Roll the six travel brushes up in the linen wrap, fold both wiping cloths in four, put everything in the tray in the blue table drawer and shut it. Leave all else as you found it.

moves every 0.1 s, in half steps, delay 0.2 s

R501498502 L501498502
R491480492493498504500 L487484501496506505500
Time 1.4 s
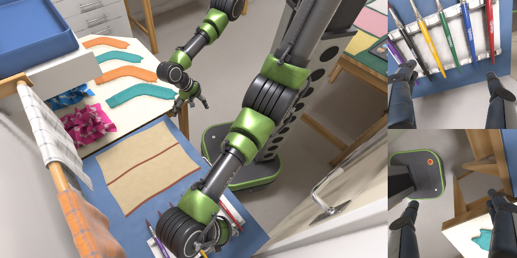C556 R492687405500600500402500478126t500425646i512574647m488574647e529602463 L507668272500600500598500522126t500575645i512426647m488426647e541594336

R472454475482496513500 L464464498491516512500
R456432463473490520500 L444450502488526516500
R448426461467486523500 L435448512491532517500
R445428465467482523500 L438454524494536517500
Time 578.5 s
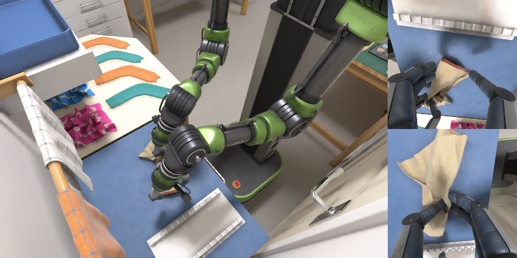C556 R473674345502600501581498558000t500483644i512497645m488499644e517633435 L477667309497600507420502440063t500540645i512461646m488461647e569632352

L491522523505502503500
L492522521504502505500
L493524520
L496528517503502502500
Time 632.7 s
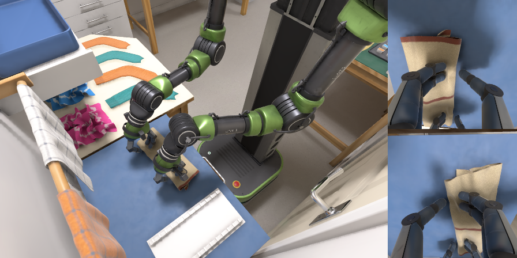C556 R448681354502600496576501565024t500479646i512520647m488520647e512633436 L475681326499600503424501435024t500521646i512480646m488480647e572633357

hold
Li500500501
hold
Rt500504500i500496500m500496500 Lt500496500i500503501m500504500
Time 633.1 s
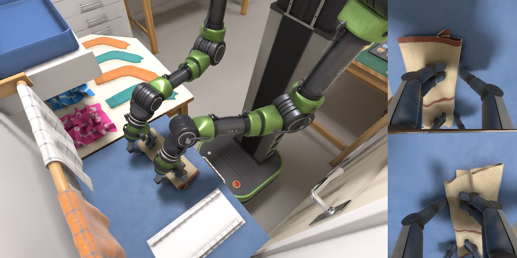C556 R448682354502600496576501565024t500479646i512520647m488520647e512633436 L475682326499600503424501435024t500521646i512480646m488480647e572633357

Rt500505500i500495500m500495500 Lt500495500i500505500m500505500
Rt500505500i500495500m500495500 Lt500495500i500506500
Rt500505500i500495500m500495500 Lt500495500i500506500m500505500
Rt500505500i500495500m500495500 Lt500495500i500505500m500505500
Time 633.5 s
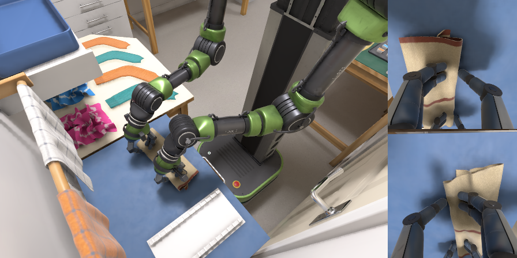C556 R448682354502600496576501565018t500482646i512517647m488517647e512633436 L475682326499600503424501435019t500518646i512482647m488482647e572633357

Rt500505500i500495500m500495500 Lt500495500i500505500m500505500
Rt500505500i500495500m500495500 Lt500495500i500505500m500505500
Rt500505500i500495500m500495500 Lt500495500i500505500m500505500
Rt500505500i500495500m500495500 Lt500494500i500505500m500505500
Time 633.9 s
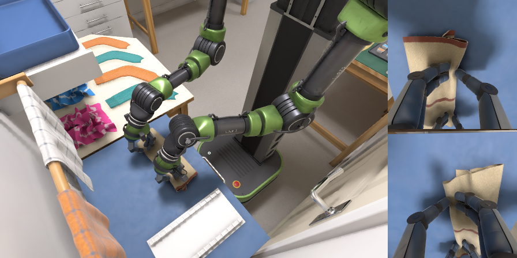C556 R448682354502600496576501565007t500488646i512512647m488512647e512633436 L475682326499600503424501435008t500512646i512488647m488488647e572633357

Rt500505500i500495500m500494500 Lt500494500i500505500m500506500
Rt500505500i500494500m500494500 Lt500494500i500506500m500506500
Rt500505500i500494500m500494500 Lt500495499i500506499m500507499
Rt500503499i500498499m500497499 Li500503499m500504498
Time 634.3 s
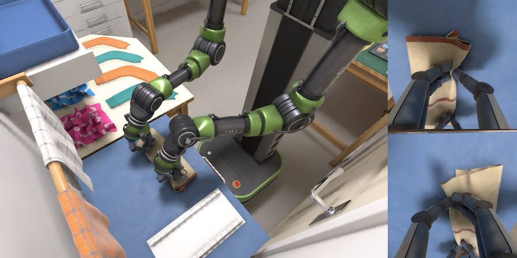C556 R448682354502600496576501565000t500494646i512507647m488506647e512633436 L474682326499600503424501435000t500508646i512492647m488491647e572633357

Rt500508496i500494497m500493497 Lt500491496i500507497m500507497
Rt500513494i500490495m500490495 Lt500487494i500510496m500510496
Rt500513494m500489495 Lt500484493i500512495m500512495
Ri500490496 Lt500485493
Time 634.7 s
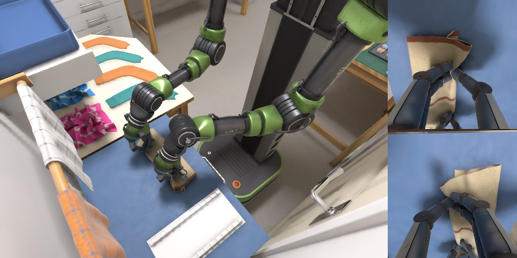C556 R448682354502600496576501565000t500495646i512504647m488504648e512633436 L474682326498600503424501435000t500507647i512493648m488493648e572633357

L503502500i500511495
hold
hold
hold
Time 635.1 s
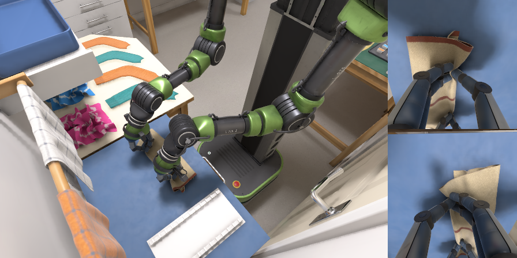C556 R448682354502600496576501565000t500497645i512503647m488503647e512633436 L474682326498600503424501435000t500507647i512494647m488493648e572633357

hold
hold
hold
hold
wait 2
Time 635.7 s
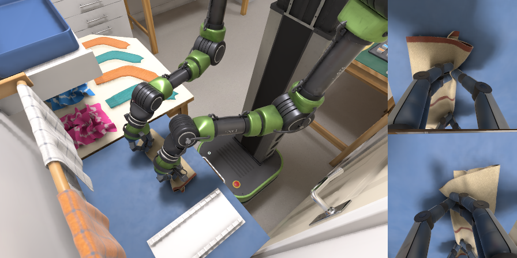C556 R448682354502600496576501565000t500497645i512503647m488503647e512633436 L474682326498600503424501435000t500507647i512494647m488493648e572633357

hold
R502498501 L502500501
R502494501 L502496501
R502488501 L503490502
R503484502 L503484502
R503480502 L503480502
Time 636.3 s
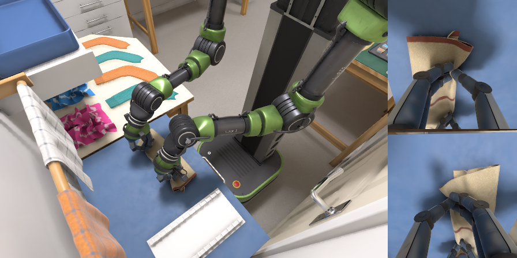C556 R448682354502600496576501565000t500497645i512503647m488503647e512633436 L474682326499600503424501435000t500507647i512494647m488493648e572633357

R505478503 L503478502
R503476502 L503476502
R503476502 L503476502
R503478502 L503478502
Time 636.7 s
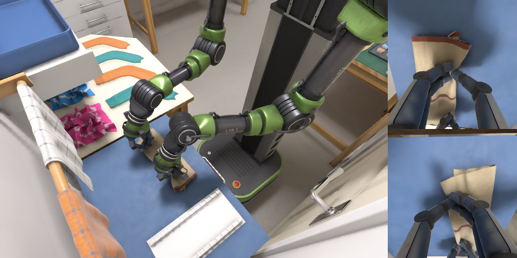C556 R448678354502600496576501565000t500497645i512503647m488503647e512633436 L475679326498600503424501435000t500506647i512494647m488493648e572633357

R503480502t500498500i500501500m500501500 L503480502
R503484502 L503484502
R504488501 L503488502
R503492500
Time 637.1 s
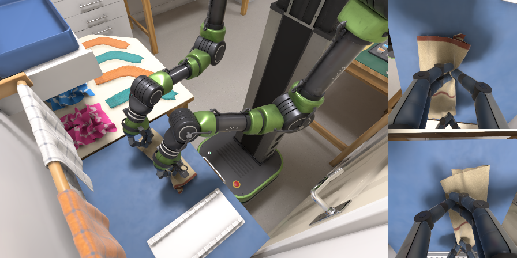C556 R448675355502600496576501565000t500497646i512503647m488503647e512633436 L475675326498600503424501435000t500506647i512494647m488493648e572633357

R502496501
hold
hold
hold
